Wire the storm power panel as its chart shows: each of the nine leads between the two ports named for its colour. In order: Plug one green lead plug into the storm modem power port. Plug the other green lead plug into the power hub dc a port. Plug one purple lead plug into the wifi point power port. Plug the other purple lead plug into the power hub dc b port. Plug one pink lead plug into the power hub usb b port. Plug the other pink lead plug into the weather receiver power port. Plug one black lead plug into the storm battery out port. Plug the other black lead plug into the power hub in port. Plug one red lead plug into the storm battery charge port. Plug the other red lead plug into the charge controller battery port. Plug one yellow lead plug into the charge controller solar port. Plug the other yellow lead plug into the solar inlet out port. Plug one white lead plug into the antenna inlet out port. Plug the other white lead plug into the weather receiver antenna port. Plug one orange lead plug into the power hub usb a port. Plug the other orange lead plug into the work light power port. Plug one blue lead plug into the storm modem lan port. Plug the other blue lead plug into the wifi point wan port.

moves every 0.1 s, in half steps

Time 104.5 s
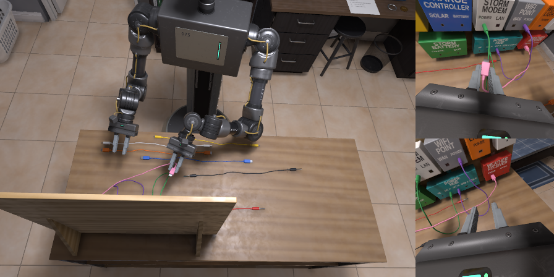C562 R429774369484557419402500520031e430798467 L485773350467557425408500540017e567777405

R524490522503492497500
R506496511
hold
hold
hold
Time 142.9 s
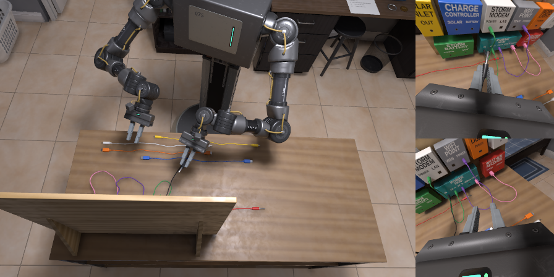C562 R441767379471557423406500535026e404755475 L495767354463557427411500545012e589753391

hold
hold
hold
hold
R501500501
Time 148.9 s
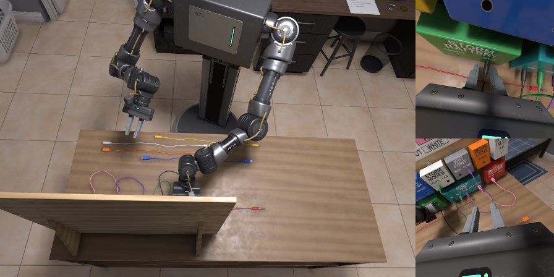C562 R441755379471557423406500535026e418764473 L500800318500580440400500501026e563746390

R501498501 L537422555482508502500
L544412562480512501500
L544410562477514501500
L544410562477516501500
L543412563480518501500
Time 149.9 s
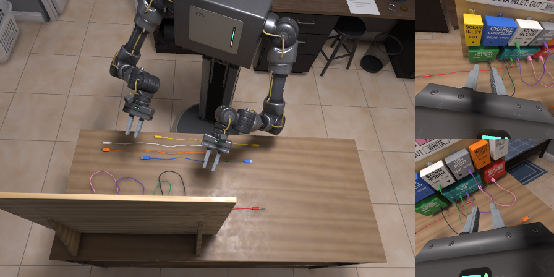C562 R442754379471557423406500535026e418765473 L520758347474558423405500531026e591769410

L511472515497506500500
L506486505
hold
L501500499500500500500
hold
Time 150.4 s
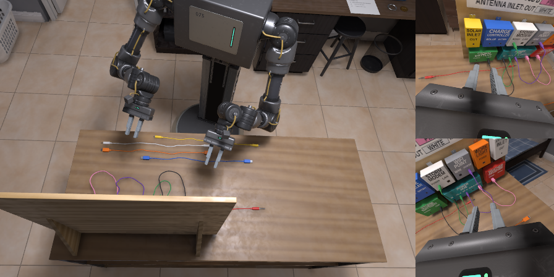C562 R442754378471557423406500535026e418765473 L521754349472557423406500534026e587773416

hold
hold
hold
B500500505
B500500519
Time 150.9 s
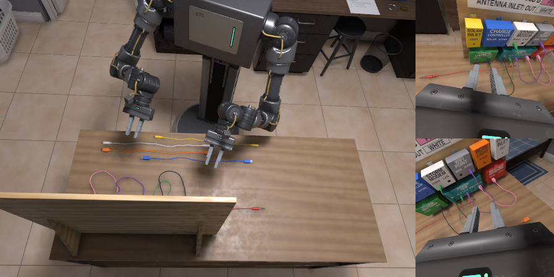C562 R443754378472557423406500534026e418765473 L523754349473557423406500533026e587773416

R501500499 L503500500 B500500537
B500500549
R506498497 L506500500 B500500550
B500500542
B500500525
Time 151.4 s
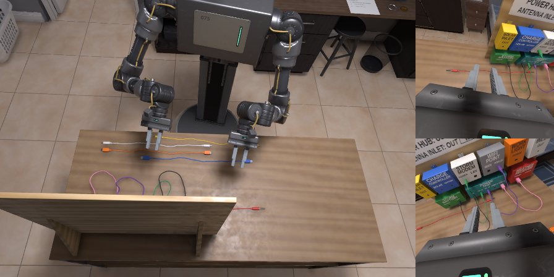C562 R465754364485557419402500518026e425765454 L549754349486557419402500517026e600773427

R494500503
L494500500
R496500502 L496500499
hold
hold
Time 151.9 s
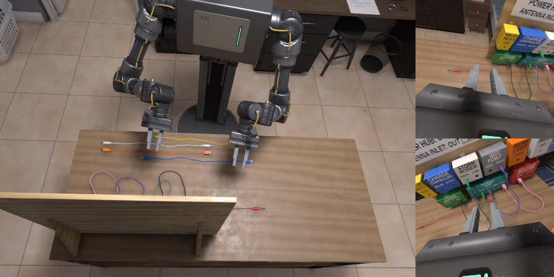C562 R465754364485557419402500518026e425765453 L549754349486557419401500517026e601773427

hold
hold
hold
R500504500 L500502500
R500510500e500512500 L500510500e500510500
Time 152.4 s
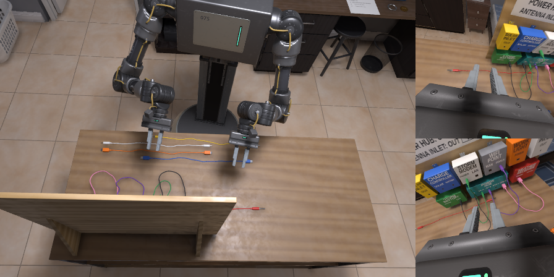C562 R465755364485557419402500518026e425765453 L549755349486557419401500517026e602773427

R500514500e503520500 L500516500e497518500
R500512500e504516498 L500514500e497516500
L500504500
hold
hold
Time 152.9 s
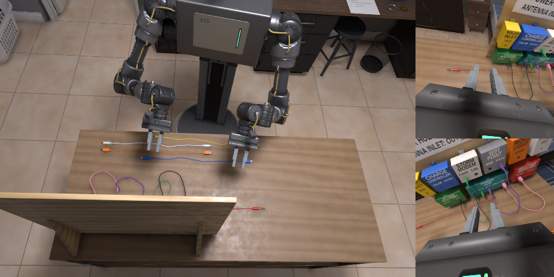C562 R465757364485557419402500518026e425768453 L549757349486557419401500517026e601776427

R501500501
hold
L504508496503496500500
L509518487504488498500
L519532474508476500500
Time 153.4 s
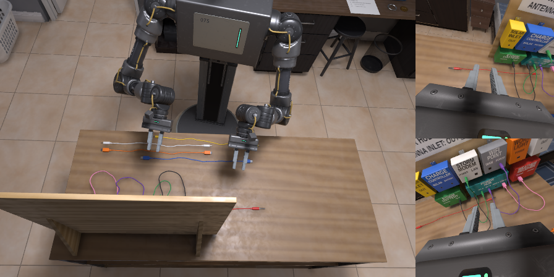C562 R465757364485557419402500518026e425767453 L550759347492559420401500511026e603774425

L532548462513464501500
L536556457514456502500
R500502500 L536556460513454501500
L534554463513452504500
L532552465513452504503
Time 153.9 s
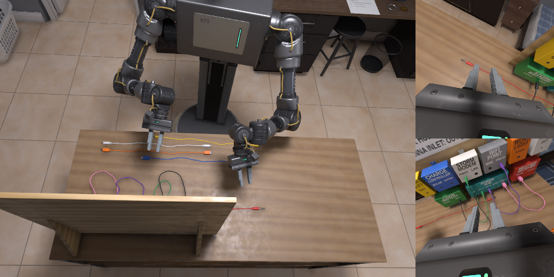C562 R465757364485557419402500518026e425767453 L560774336522569431405499468026e608764412

L530550467512454505500
L531550469510454507500
L530550470510452507500
L528550472510452507500
R500502500 L526550475507452507500
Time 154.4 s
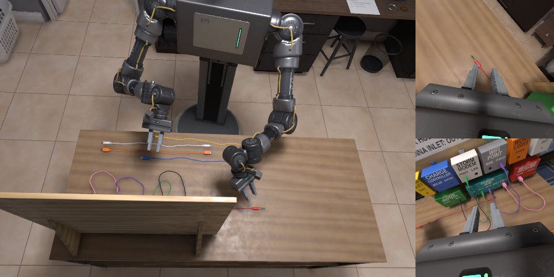C562 R465757364485557419402500518026e425767453 L567787329543576451426499433029e601759405

L524552476507454507503
L523552478506454508500
R501500501 L520554481505454507500
L515552484503458506500
L509546490503466506500
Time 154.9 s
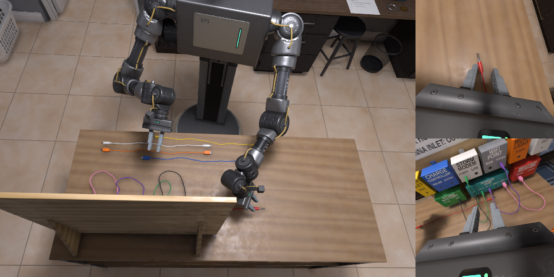C562 R465757364485557419402500518026e424767453 L574803323555581480465500406032e588751398

L505534494502476504500
L503522500500484503500
L500512500499492501500
L500504500
hold
